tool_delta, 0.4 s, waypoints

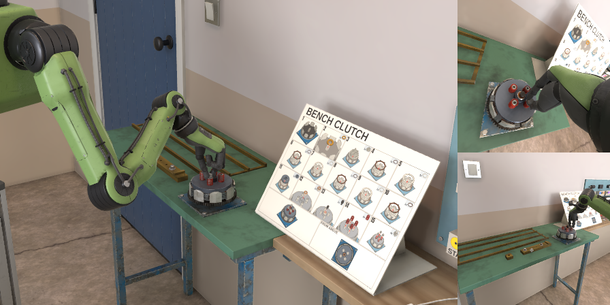R -44 745 1593, 0 100 0, 100 0 6, 0, tips 8 37 125, 23 54 126, 7 45 70, -10 42 62. Base. Camera 844, 0 40 92, 100 -1 0

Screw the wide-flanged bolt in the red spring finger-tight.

R500500501500500500500t513515494i496486493m500500500r500500500 B500500500
